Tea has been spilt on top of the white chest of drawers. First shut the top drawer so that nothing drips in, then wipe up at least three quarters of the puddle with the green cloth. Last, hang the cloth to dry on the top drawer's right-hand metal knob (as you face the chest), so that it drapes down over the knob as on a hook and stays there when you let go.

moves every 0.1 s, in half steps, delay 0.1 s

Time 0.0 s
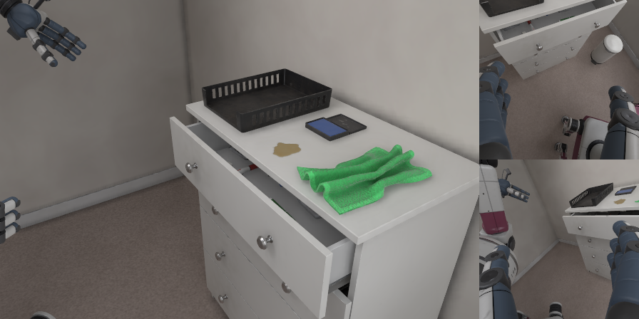C531 R401586363523507597593528476126t500425645i523574647m500574647r477574647e329586253 L387576503568573492499489401126t500576645i523426647m500426647r477426647e380532435

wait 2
L502500501499500502500
L503498502
L506496502498500503500
L509494501496502507500e499500502
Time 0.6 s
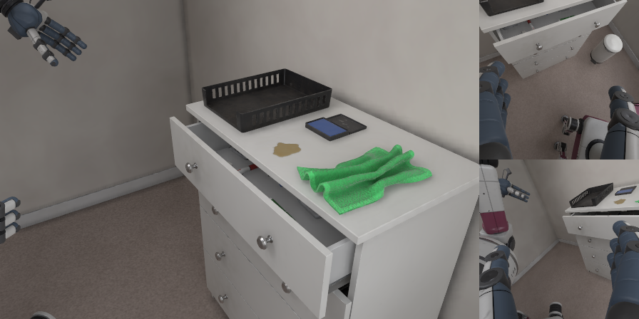C531 R401586363523507597593528476126t500425645i523574647m500574647r477574647e329586253 L388575503567574491500488401126t500576645i523426647m500426647r477426647e380532436

L512492503495502508500e499498502
L514490504495502508500e501500503
L516488505495502511500e502500504
L521488504494502513500e504500505
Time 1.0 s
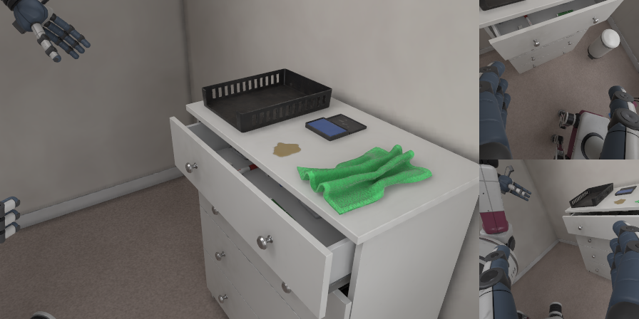C531 R401586363523507597593528476126t500425645i523574647m500574647r477574647e329586253 L390574504562578487499485401126t500576645i523426647m500426647r477426647e380532436

L526486504493500515500e504500505
L528486504493500515500e504502505
L532484501494502517500e504502505
L537482502495502518500e506502506
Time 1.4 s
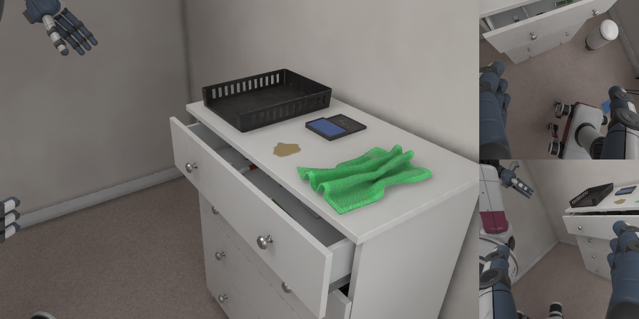C531 R401586363523507597593528476126t500425645i523574647m500574647r477574647e329586253 L397570505550584482500479402126t500576645i523426647m500426647r477426647e381532437

L539480501494500520500e505500508
L543478499494500520500e505500508
L548478495496500521500e505502508
L553478491498498522500e506502506
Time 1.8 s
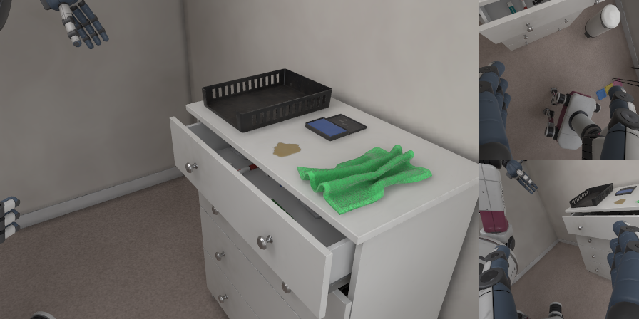C531 R401586363523507597593528476126t500425645i523574647m500574647r477574647e329586253 L405566504536591479504476403126t500576645i523426647m500426647r477426647e383533439

L558476487500498522500e506502506
L560476484502498523500e506502509
L568480479503500521500e508504510
L577490475506506520500e510504514
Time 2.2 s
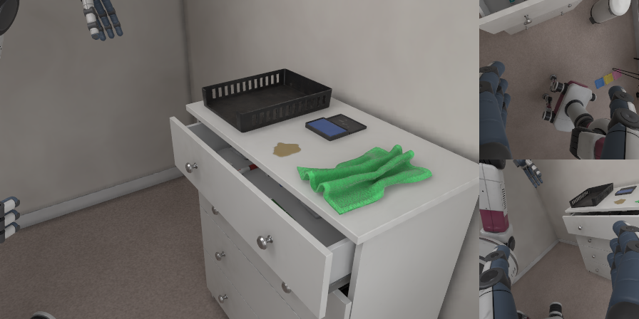C531 R401586363523507597593528476126t500425645i523574647m500574647r477574647e329586253 L416561501521596480509478403126t500576645i523426647m500426647r477426647e384533441

L582512479505522518500e516506520
L583542484502538511500e520508525
L581570488500552504500e522510528
L578586485497562501500e524514529
